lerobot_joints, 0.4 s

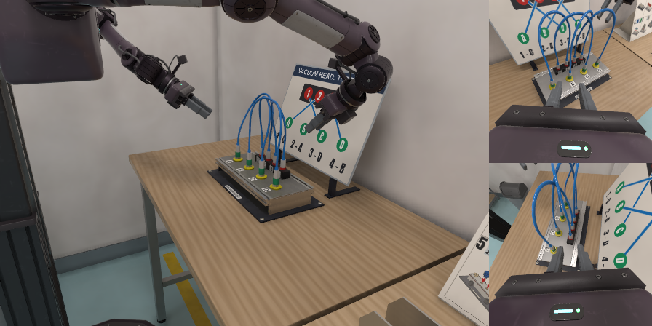R joints 91 24 -131 37 -46 76 20, 621 -208 232, -18 68 -71, 97 26 0, 27. L joints 68 65 -112 135 8 -41 70, 426 69 232, 67 -47 -58, -57 -82 0, 32. Torso joints 899. Base. Camera 55 -902 478, 43 82 -37, 89 -46 0
{"right_j1.pos": 90.9, "right_j2.pos": 23.9, "right_j3.pos": -130.6, "right_j4.pos": 37.0, "right_j5.pos": -46.3, "right_j6.pos": 75.5, "right_j7.pos": 20.5, "right_grip.pos": 24, "left_j1.pos": 67.5, "left_j2.pos": 65.2, "left_j3.pos": -112.3, "left_j4.pos": 135.1, "left_j5.pos": 8.1, "left_j6.pos": -40.7, "left_j7.pos": 69.7, "left_grip.pos": 29, "t1.pos": 899.4, "forward.pos": 0.0, "left.pos": 0.0, "turn_left.pos": 0.0}

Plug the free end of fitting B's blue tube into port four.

{"right_j1.pos": 93.5, "right_j2.pos": 24.1, "right_j3.pos": -133.8, "right_j4.pos": 36.5, "right_j5.pos": -46.4, "right_j6.pos": 79.2, "right_j7.pos": 20.5, "right_grip.pos": 29, "left_j1.pos": 67.5, "left_j2.pos": 65.2, "left_j3.pos": -112.3, "left_j4.pos": 135.1, "left_j5.pos": 8.0, "left_j6.pos": -40.7, "left_j7.pos": 69.7, "left_grip.pos": 29, "t1.pos": 899.3, "forward.pos": 0.0, "left.pos": 0.0, "turn_left.pos": 0.0}
